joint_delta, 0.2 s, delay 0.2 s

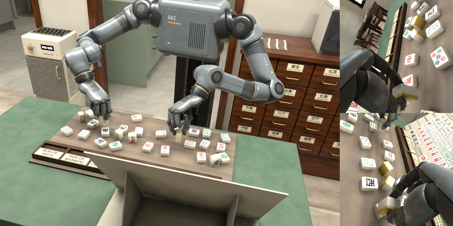R joints 29 55 -27 112 80 -69 -25, 552 -162 85, 1 3 -100, 39 92 3, 6, tips 16 31 123, 25 62 124, 6 45 64, -14 42 56. L joints 10 39 -29 131 23 -70 -1, 521 129 85, 31 14 -94, -67 74 -11, 6, tips 16 -30 123, 25 -62 124, 6 -45 64, -13 -42 57. Torso joints 612. Base. Camera 1302 377 675, -79 -29 -53, -37 93 5

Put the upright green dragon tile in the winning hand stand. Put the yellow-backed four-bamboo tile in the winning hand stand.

R526468473458368542671494t503512497i499489496m500500500r500500500 L572421468396357435634494t502489497i499510497m500500500r500500500 B500500500
